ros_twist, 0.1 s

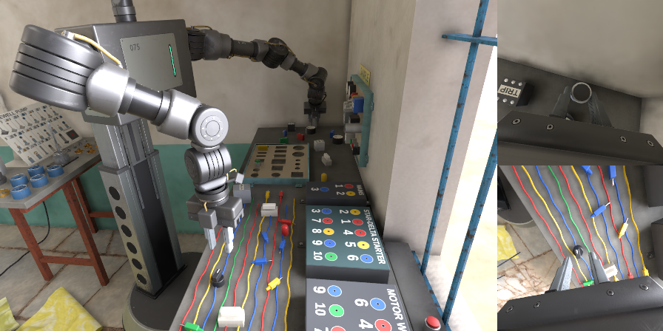R 520 -280 106, 0 0 -100, 99 14 0, 32. L 370 819 54, -22 52 -83, 92 39 0, 33. Base. Camera 872 -696 555, -48 77 -43, 87 49 -8

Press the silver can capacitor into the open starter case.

right_twist: {linear: {x: 0.000, y: 0.000, z: 0.000}, angular: {x: 0.00, y: 0.00, z: 0.00}}
right_gripper: {position: 0.032}
left_twist: {linear: {x: 0.001, y: 0.000, z: 0.039}, angular: {x: 0.00, y: 0.00, z: 0.00}}
left_gripper: {position: 0.022}
cmd_vel: {linear: {x: 0.000, y: 0.000}, angular: {z: 0.00}}
